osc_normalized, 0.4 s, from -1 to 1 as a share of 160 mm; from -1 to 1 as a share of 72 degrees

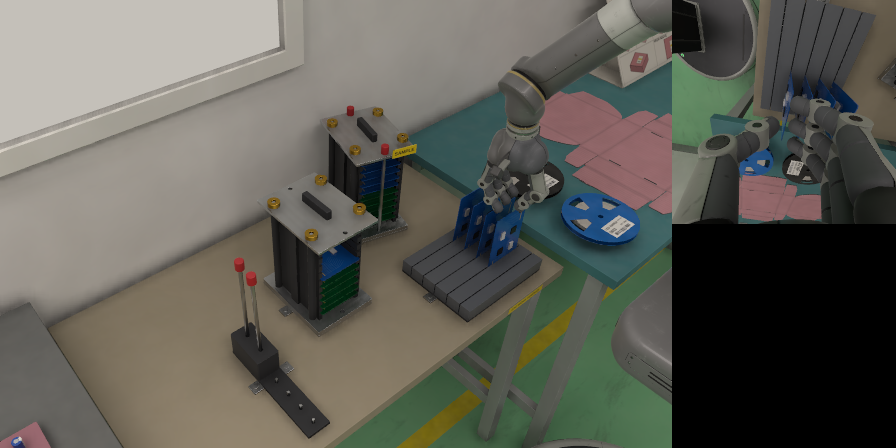R 506 -51 977, -3 -12 -99, 99 13 -4, 11, tips 0 -18 175, 30 16 178, 0 16 178, -30 16 178. Base. Camera -55 920 1826, 57 -49 -66, -64 -77 1

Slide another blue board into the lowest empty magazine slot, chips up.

[-0.012, -0.101, -0.105, 0.071, -0.027, -0.089, 0.86, 0.000, 0.000, 0.000, 0.000, 0.000, 0.000, 0.000, 0.000, 0.000, 0.000, 0.000, 0.000, 0.000, 0.000, 0.000]
